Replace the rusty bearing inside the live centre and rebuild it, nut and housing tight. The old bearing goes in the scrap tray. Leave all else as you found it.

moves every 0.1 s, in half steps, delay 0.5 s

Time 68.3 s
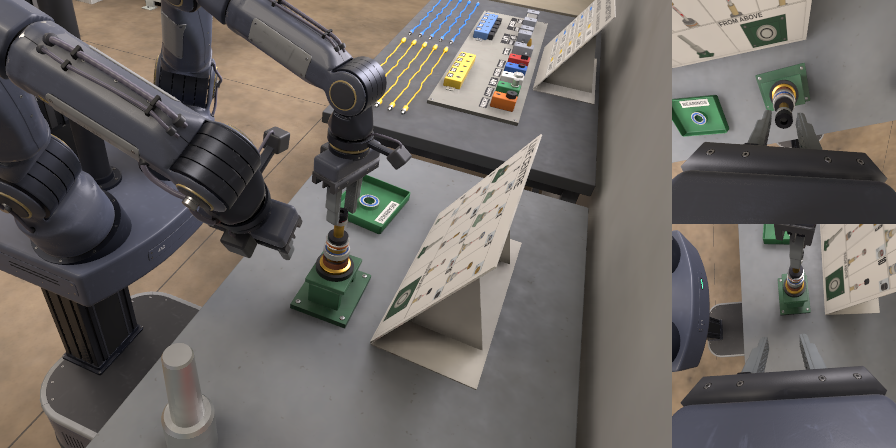C540 R488626388519586547593500462044e407548386 L514640425500600500434500424035e449558463

L500498506
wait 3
L499500502500534500500
L499500502500572500500
L499498504500592500500
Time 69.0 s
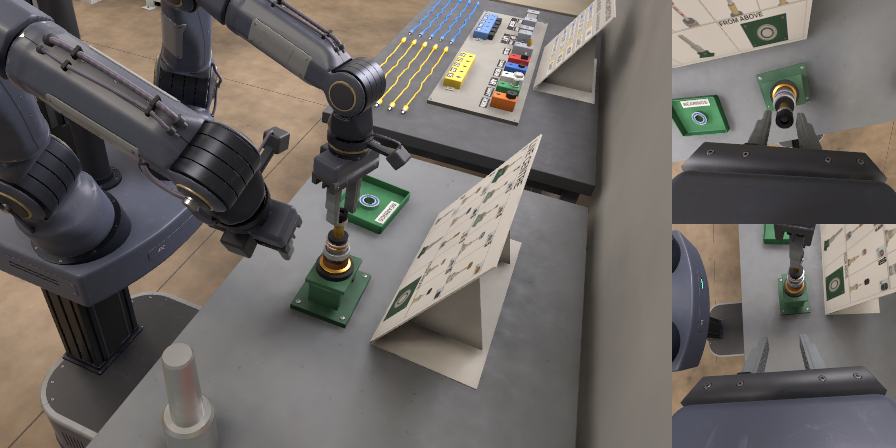C540 R488626388519586547593500462044e407548386 L514640425500600501434501425035e449558463

L499498504500604500500
L499498502500608500500
L499498502499608502500
L498498501499610502500
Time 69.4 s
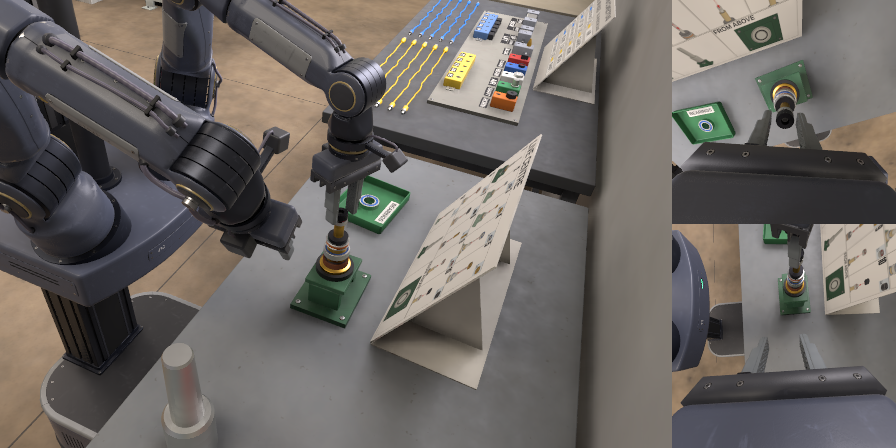C540 R488626388519586547593500462044e407548386 L514640425500600501427500432035e450558464

L498498501500610500500e521496523
L497498503500610500500
L497498503500610500500
L499498502499610502500
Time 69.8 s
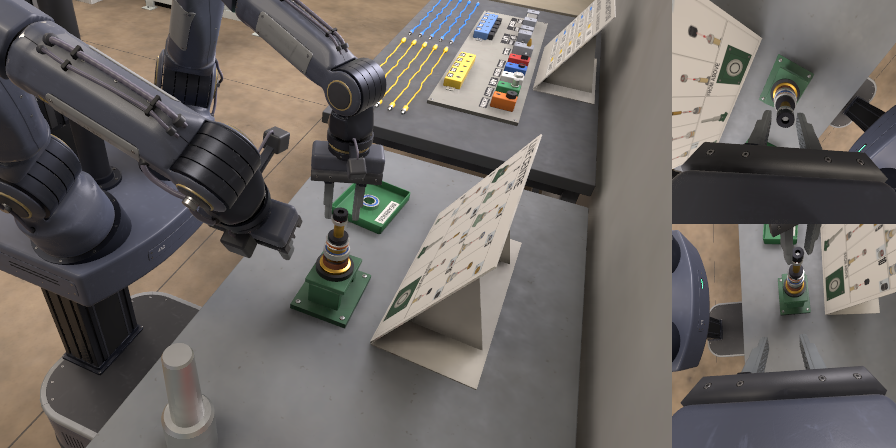C540 R488626388519586547593500462044e407548386 L514640425500600501401500511035e455555470

L499500502499610502500
L499498502500610500500
L498498501500608500500
L498500501500610500500
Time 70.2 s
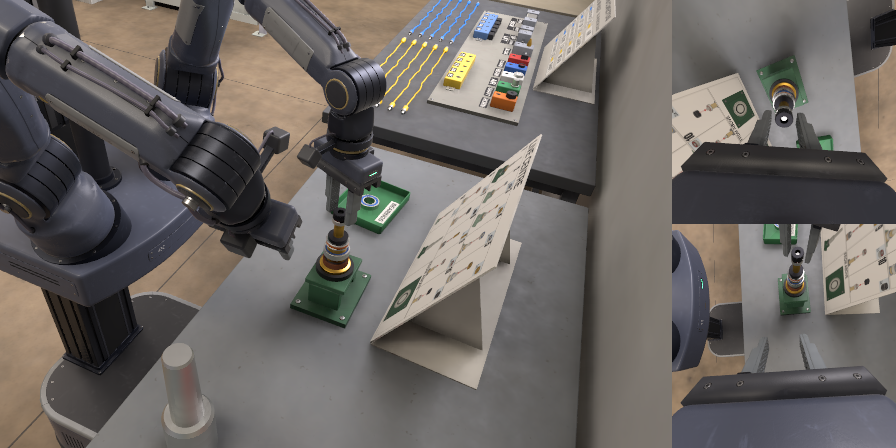C540 R488626388519586547593500462044e407548386 L513640425500600501433500574035e460554476

L499500502500608500500
L499498504500610500500
L498498501499608502500
L498498501499608502500
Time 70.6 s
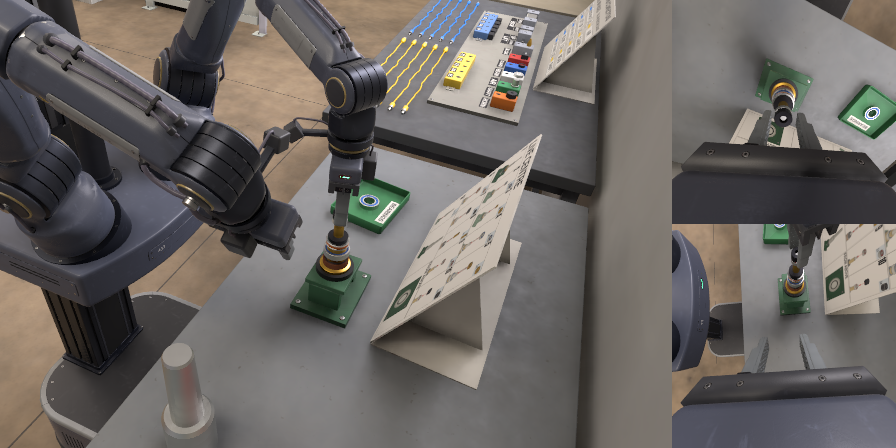C540 R488626388519586547593500462044e407548386 L514640425500600500520500598035e466554481

L499500502500610500500
L499498502500610500500
L498498501500610500500
L498500501500608500500e516508511
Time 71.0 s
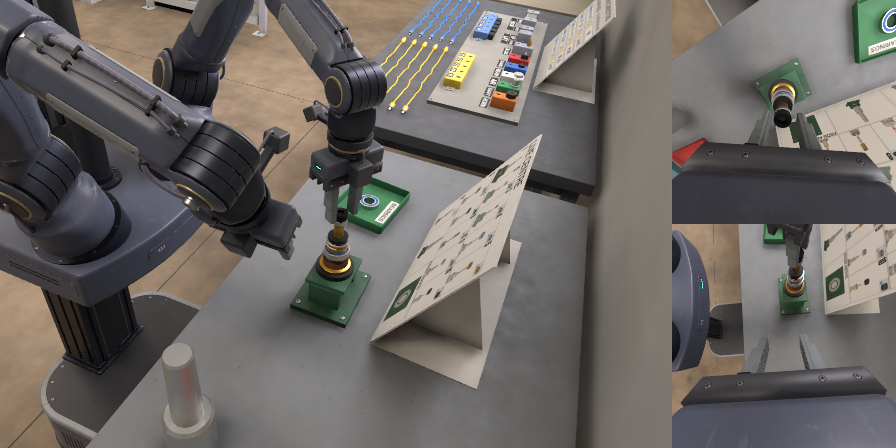C540 R488626388519586547593500462044e407548386 L514640425500600500586500551035e471555486

L497500503500608500500
L498498501500610500500
L499498502500608500500
L499500502500610500500
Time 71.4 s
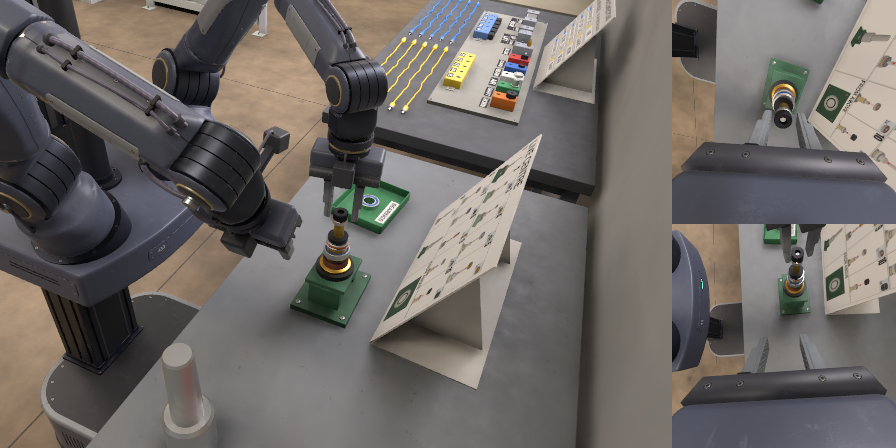C540 R488626388519586547593500462044e407548386 L514640425500600500598500480035e476557489

L499500502499610502500
L498498501499610502500
L498498501498608499500
L498498501498596499500
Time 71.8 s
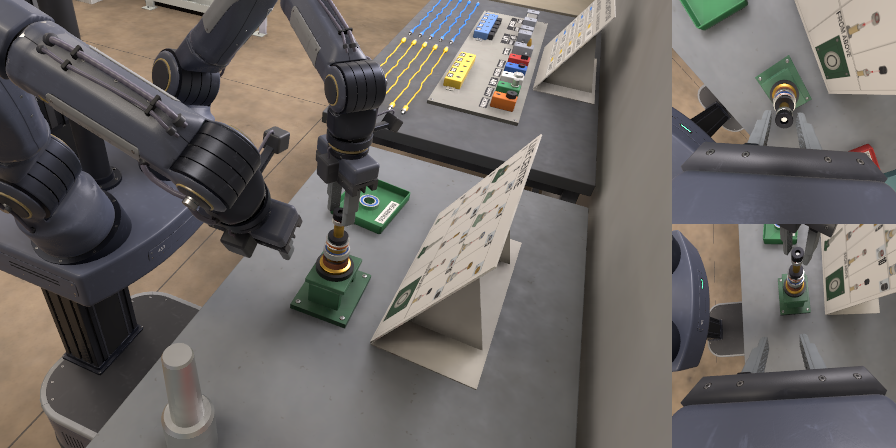C540 R488626388519586547593500462044e407548386 L513640425500600501543501410035e480559492

L498498501500584500500
L499500502500548500500
hold
L499498502500502500500
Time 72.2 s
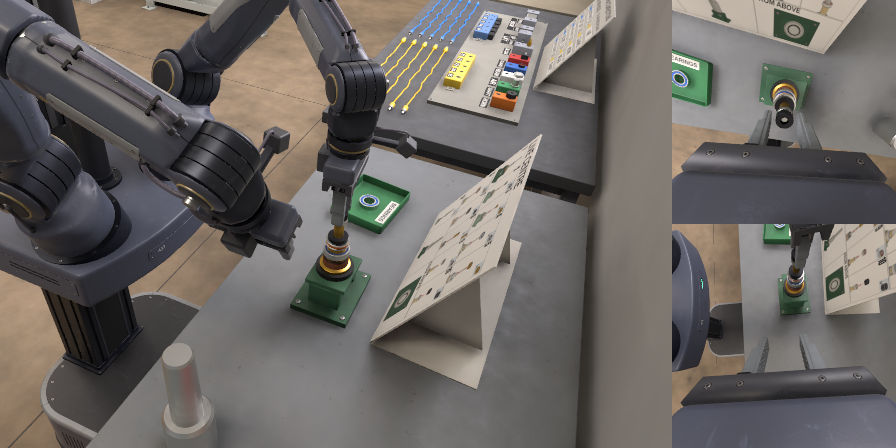C540 R488626388519586547593500462044e407548386 L513640425500600501463501407035e485562495

L498498501500500500465
hold
hold
hold
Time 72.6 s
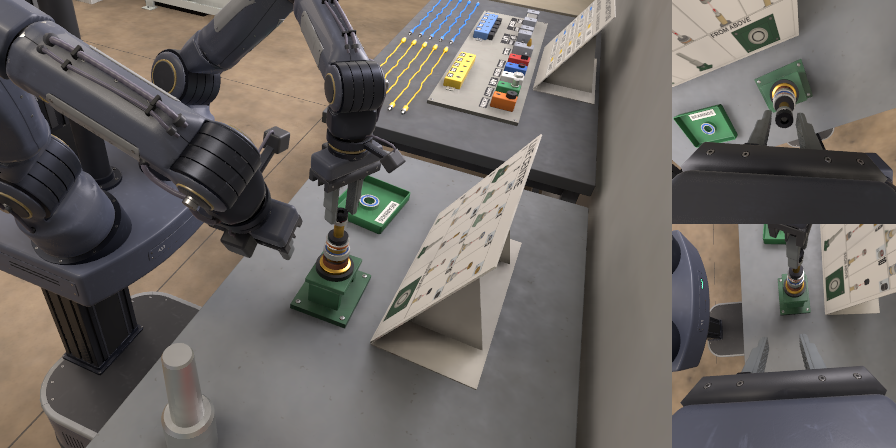C540 R488626388519586547593500462044e407548386 L513640425500600500424500435035e488564497

hold
hold
L499498502500466500500
L499498502500428500500
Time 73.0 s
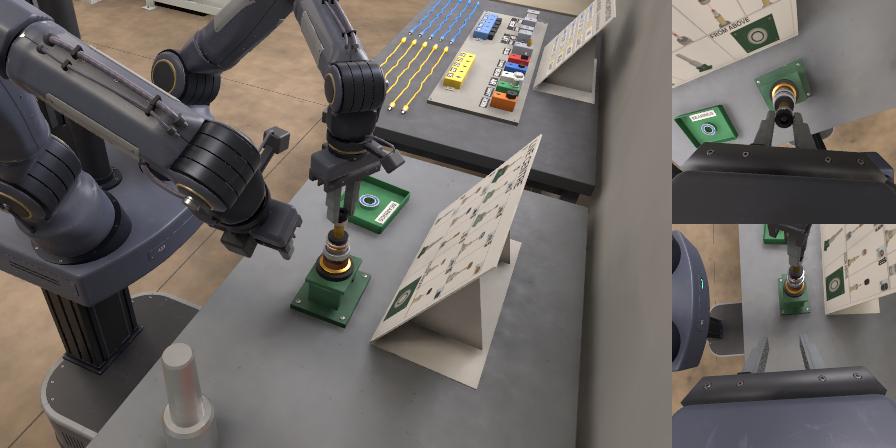C540 R488626388519586547593500462044e407548386 L513640425500600500423500436025e488564497

L499498502500406500500
L499498502500396500500
L499498502501392498500
L499498502501392498500
L499498502500390500500
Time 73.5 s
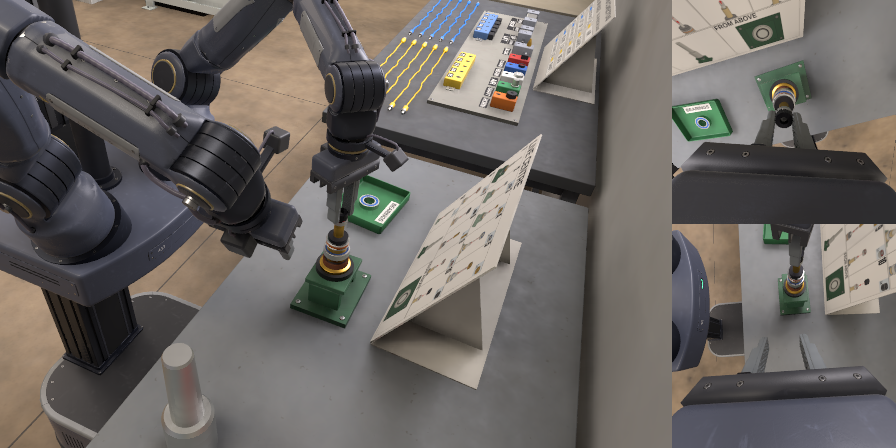C540 R488626388519586547593500462044e407548386 L513640425500600500436500423024e488564497

L499498502500388500500
L499498504500392500500
L499498504500390500500
L499498504500388500500
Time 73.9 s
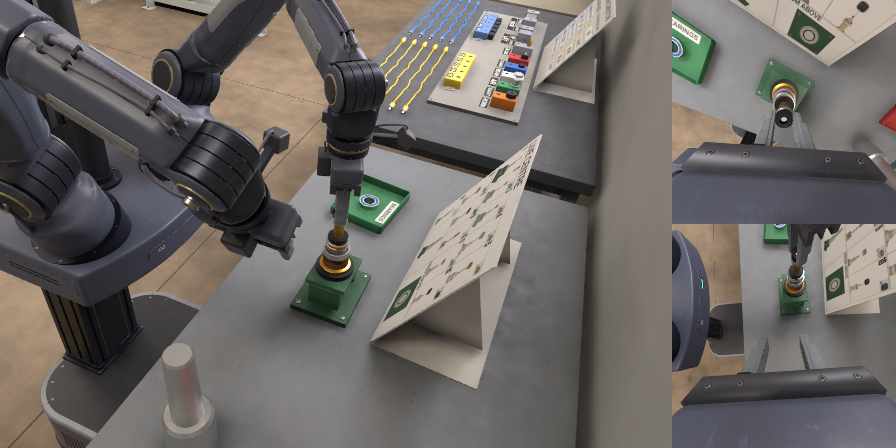C540 R488626388519586547593500462044e407548386 L513640425500600500508500400024e484561495

L499498504500392500500
L499498504502388501500
L499498504502390501500
L499498502500388500500
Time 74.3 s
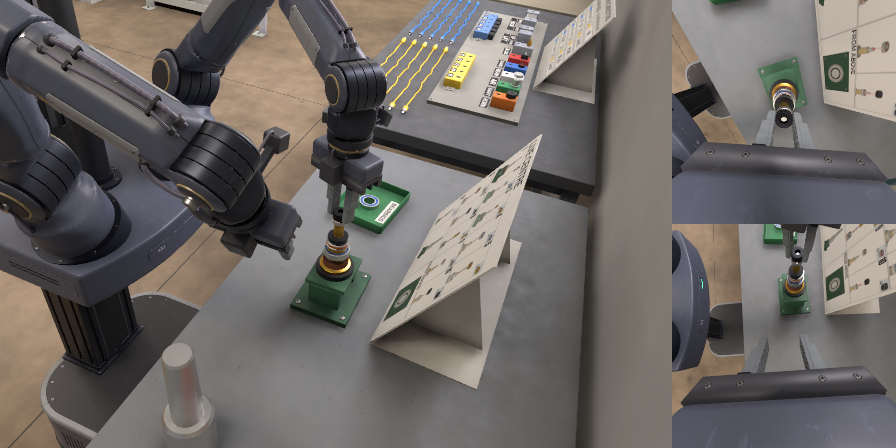C540 R488626388519586547593500462044e407548386 L513640425500600500579500439024e479558492

L499498504500392500500
L499498504500390500500e472494473
L499498504500390500500
L499498504500390500500
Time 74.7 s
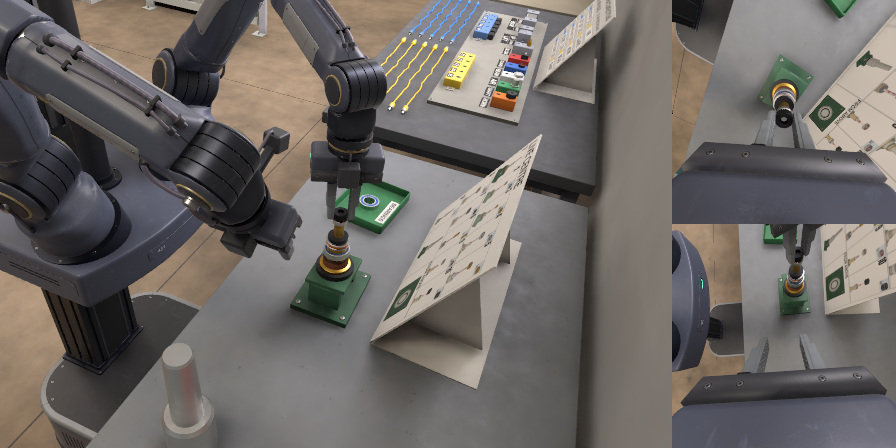C540 R488626388519586547593500462044e407548386 L513640425500600500600500507024e474556489

L499498504500390500500
L499498504500390500500
L499498502500390500500
L499498502500390500500
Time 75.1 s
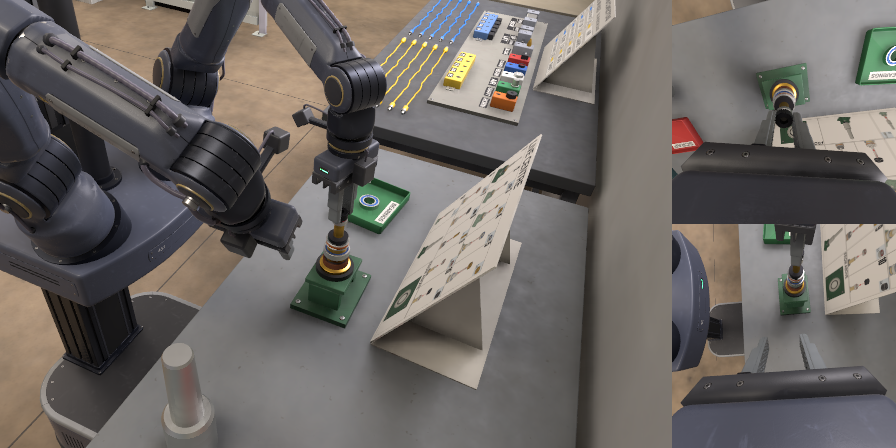C540 R488626388519586547593500462044e407548386 L513640425500600499554500584024e469554484

L499498502500390500500
L499498504500392500500
L499498504500392500500
L499498504500390500500
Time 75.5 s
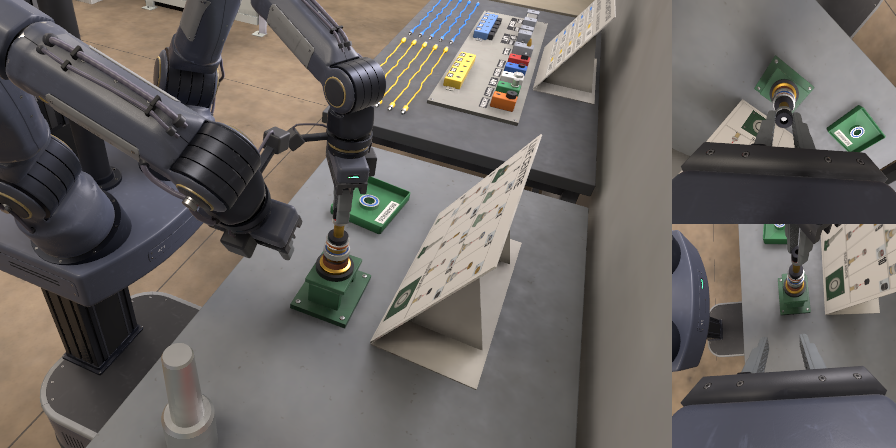C540 R488626388519586547593500462044e407548386 L513640425500600500484500599024e463554480

L499498502500390500500
L499498502500392500500
L499498502500390500500
L499498502500402500500
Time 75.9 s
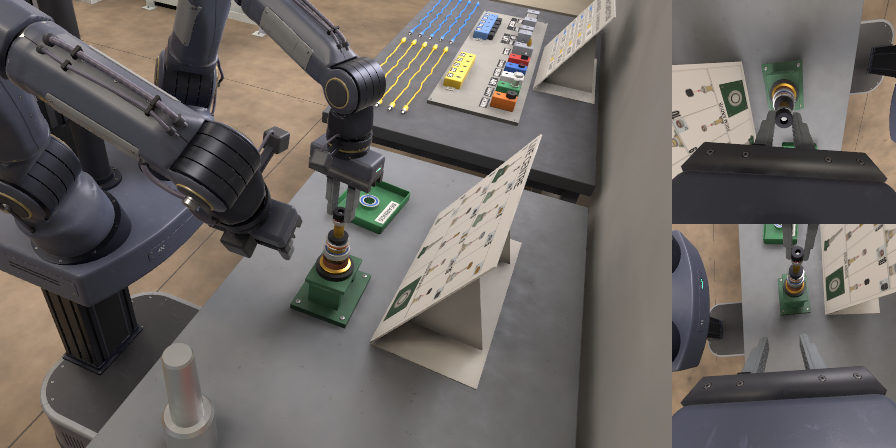C540 R488626388519586547593500462044e407548386 L513640425500600500411500546024e458554474

L499498504500418500511e477518464
L499498502500452500500
hold
hold
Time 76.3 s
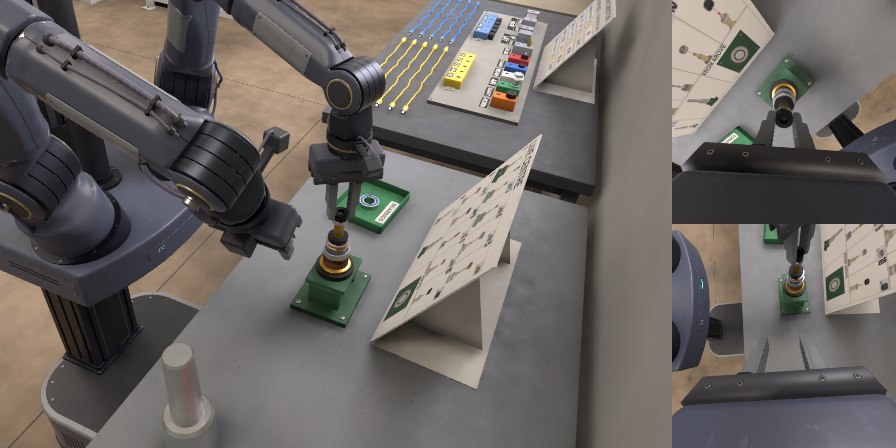C540 R488626388519586547593500462044e407548386 L513640425500600500403500474024e453556468

hold
hold
L499498504500534500500
L499498504500570500500
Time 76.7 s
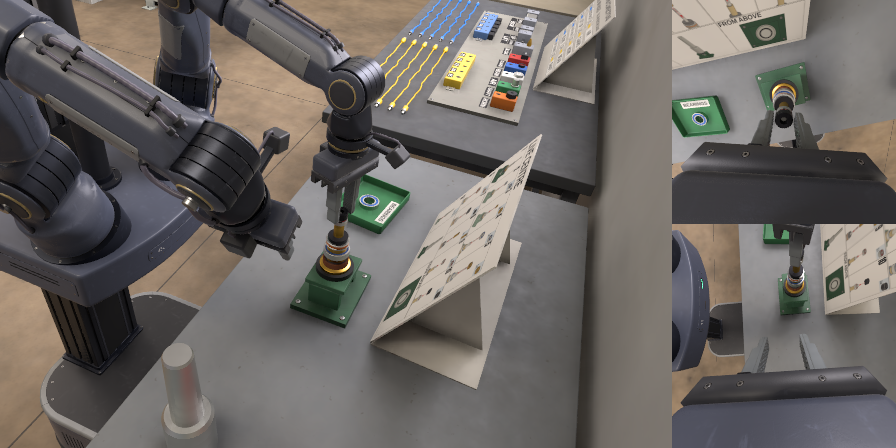C540 R488626388519586547593500462044e407548386 L513640425500600500434500425035e448558463

L499500504500592500500
L499498502500606500500
L499498502500608500500
L499498502500610500500
L497498503500610500500
